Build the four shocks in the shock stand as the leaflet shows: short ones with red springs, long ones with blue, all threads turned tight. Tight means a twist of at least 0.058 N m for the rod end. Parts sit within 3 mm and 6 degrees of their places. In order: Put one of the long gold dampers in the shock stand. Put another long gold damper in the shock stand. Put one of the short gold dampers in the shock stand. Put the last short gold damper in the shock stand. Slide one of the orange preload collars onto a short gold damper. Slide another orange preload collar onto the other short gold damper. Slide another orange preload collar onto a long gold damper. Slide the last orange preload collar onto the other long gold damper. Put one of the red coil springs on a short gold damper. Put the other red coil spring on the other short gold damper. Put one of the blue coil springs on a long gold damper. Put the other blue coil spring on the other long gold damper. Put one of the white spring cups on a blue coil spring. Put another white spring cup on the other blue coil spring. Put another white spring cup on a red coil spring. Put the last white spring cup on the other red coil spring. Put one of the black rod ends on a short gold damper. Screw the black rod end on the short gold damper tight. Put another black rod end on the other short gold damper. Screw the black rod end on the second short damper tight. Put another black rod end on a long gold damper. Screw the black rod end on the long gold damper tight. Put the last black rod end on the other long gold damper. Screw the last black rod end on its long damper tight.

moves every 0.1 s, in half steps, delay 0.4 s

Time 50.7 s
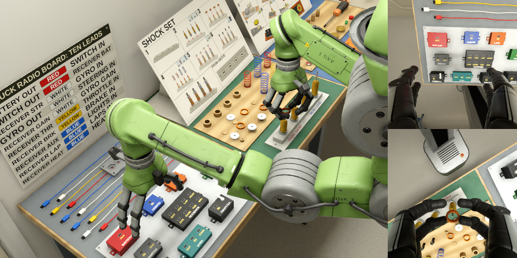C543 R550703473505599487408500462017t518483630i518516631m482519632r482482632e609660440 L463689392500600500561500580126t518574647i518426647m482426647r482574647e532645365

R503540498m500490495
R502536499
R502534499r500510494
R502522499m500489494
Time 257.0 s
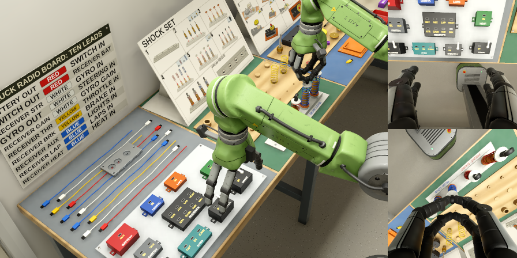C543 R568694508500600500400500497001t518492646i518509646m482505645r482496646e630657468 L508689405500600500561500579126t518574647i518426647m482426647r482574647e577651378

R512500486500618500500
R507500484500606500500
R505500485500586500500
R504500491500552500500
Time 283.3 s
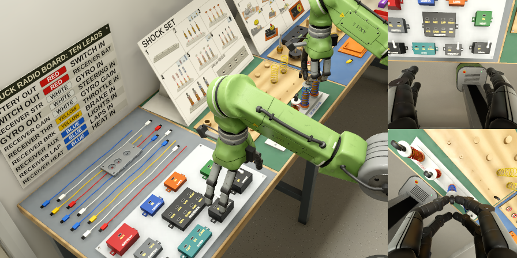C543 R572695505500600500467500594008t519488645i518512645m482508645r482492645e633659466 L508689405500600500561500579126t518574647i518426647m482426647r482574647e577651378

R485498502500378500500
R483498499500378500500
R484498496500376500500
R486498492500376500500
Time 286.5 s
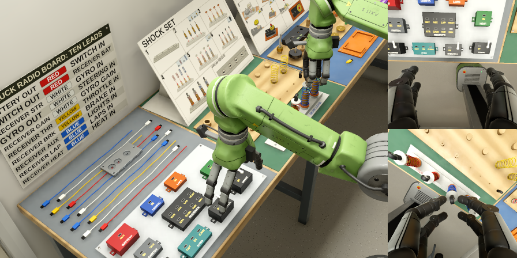C543 R572695503499600500499500600020t519482646i518518646m482518646r482482646e638639462 L509689405500600500561500579126t518574647i518426647m482426647r482574647e577651378

R502500499500502500500t500504500i500495500m500496500r500505500
Rt500504500m500496500r500505500
Rt500504500i500495500m500496500r500505500
Rt500502500i500495500m500496500r500505500
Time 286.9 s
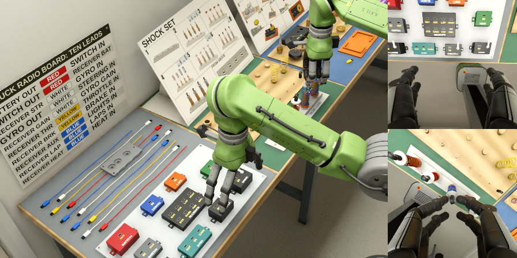C543 R572695503500600500499500600011t519487646i518514646m482515646r482486646e638639462 L508689405500600500561500579126t518574647i518426647m482426647r482574647e577651378

Rt500499500i500500499m500496500r500505500
R503498498500504500500i500501500m500495500
R503498493500532500500m500495500
R500498488500566500500t500506498i500492497m500494497r500507497
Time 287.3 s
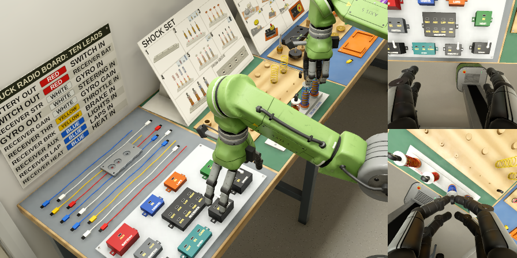C543 R572695503500600500500500600005t519490647i518511647m482510646r482492647e638639462 L509689405500600500561500579126t518574647i518426647m482426647r482574647e577651378

R496500486500596500500t500515493i500479490m500482490r500520489
R493500485500612500500t500522488i500468481m500472481r500530480
R491498485500620500500t500523487i500467480m500470480r500532478
R487498487500622500500r500531479
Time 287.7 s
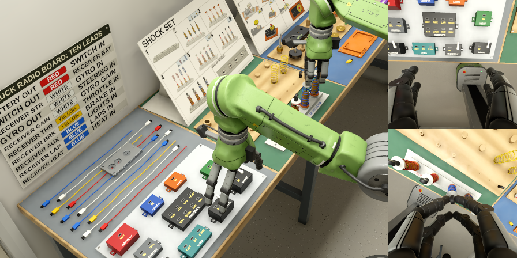C543 R572695502500600500522500597006t519489647i518511647m482507647r482494647e638640462 L508689405500600500561500579126t518574647i518426647m482426647r482574647e577651378

R485498490500620500500i500469481
R485498495501622502500
R485498498501622502500
R485498502500620500500
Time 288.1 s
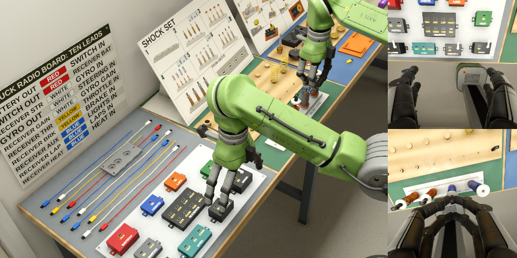C543 R570695499500600500586500550001t519491646i518508646m482506645r482496646e637644462 L508689405500600500561500579126t518574647i518426647m482426647r482574647e577651378

R485498507498620501500
R487498510501622502500
R489498513501622502500
R493498516500620500500
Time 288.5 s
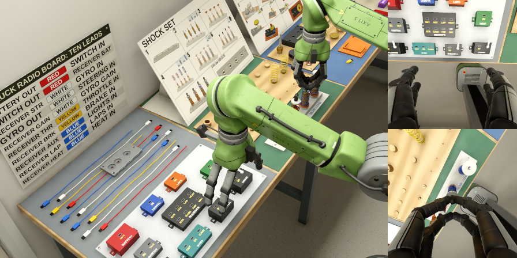C543 R566695499500600500595500468001t519491646i518509646m482506645r482496646e633648463 L508689405500600500561500579126t518574647i518426647m482426647r482574647e577651378

R498498515500620500500
R500498516500622500500
R504498518500620500500
R509498518500622500500
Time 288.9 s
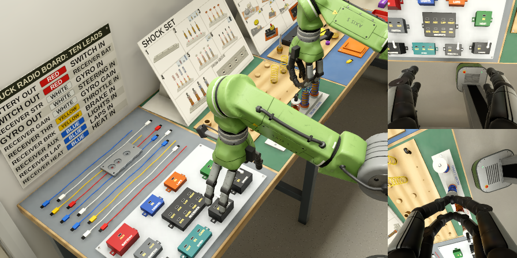C543 R564695502500600500538500407001t518491646i518509646m482506645r482496646e630651465 L508689405500600500561500579126t518574647i518426647m482426647r482574647e577651378

R511498514501620502500
R514498512501620502500
R518498510500622500500
R519498507500622500500
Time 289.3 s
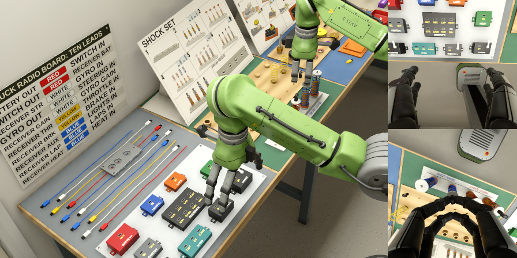C543 R564695505500600500455500411001t518491646i518509646m482506645r482496646e628653468 L508689405500600500561500579126t518574647i518426647m482426647r482574647e577651378

R520498502500622500500
R521498499500620500500
R520498495500618500500
R518498491500614500500
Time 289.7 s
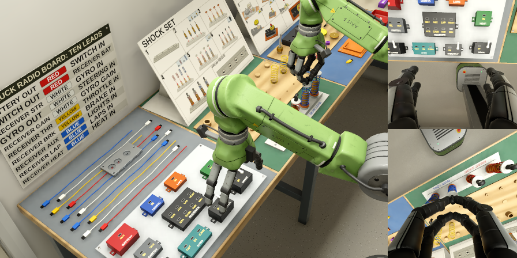C543 R567695508500600500403500476002t517491646i518509646m482506645r482496646e629657468 L509689405500600500561500579126t518574647i518426647m482426647r482574647e577651378

R515498491498602501500
R511498491500588500500i499468480
R508498490500576500500i499468480
R508498490500570500500i498468480
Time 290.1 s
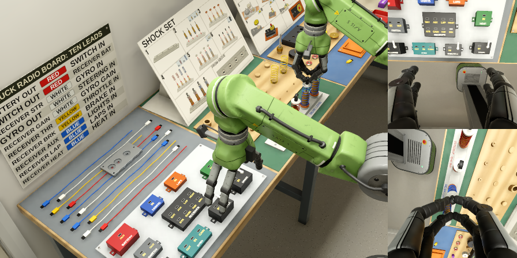C543 R570695507500600500417500555002t517491646i518509646m482506645r482496646e631660467 L508689405500600500561500579126t518574647i518426647m482426647r482574647e577651378

R505498490500566500500i498468480
R505498490500558500500i498468480
R503498493500536500500i498468480
Ri498468480e505488497
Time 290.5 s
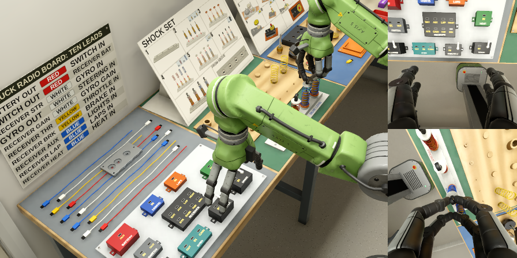C543 R572695505500600500459500591002t516491646i518509646m482506645r482496646e633661466 L509689405500600500561500579126t518574647i518426647m482426647r482574647e577651378

Ri497468480
Rt504522487i497468480
Ri497468480
Rt502517492i497475487m500477487r500524486
